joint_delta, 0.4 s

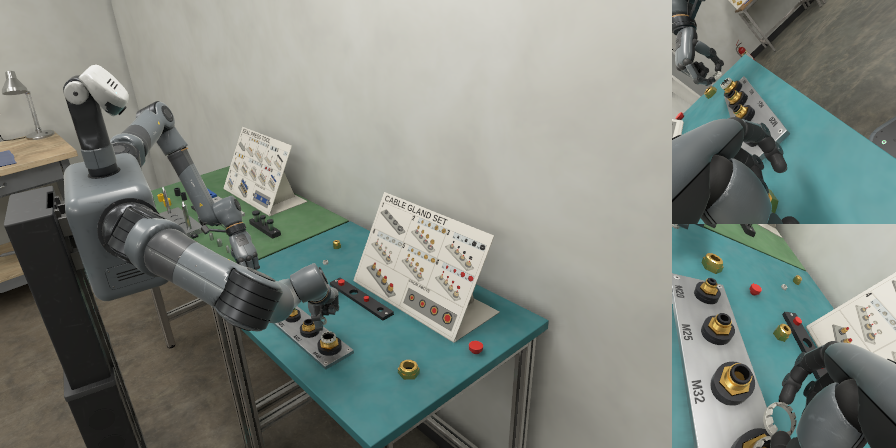R joints 48 75 -87 123 37 -25 32, 462 -143 84, 0 0 -100, 62 79 0, 14, tips 17 25 108, 26 66 109, 6 44 70, -13 40 63. L joints 85 82 -146 115 9 18 32, 363 249 53, 2 0 -100, -8 100 0, 26, tips 17 -17 108, 27 -75 109, 6 -44 75, -13 -40 66. Torso joints 804. Base. Camera 69 -1247 959, 34 82 -45, 90 -42 -9

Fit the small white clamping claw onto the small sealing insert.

R492414513497446434540498t500502499i500498499m500500500r500500500 L437565532415375616526500t500500500i500501500m500500500r500500500 T499 B500500500
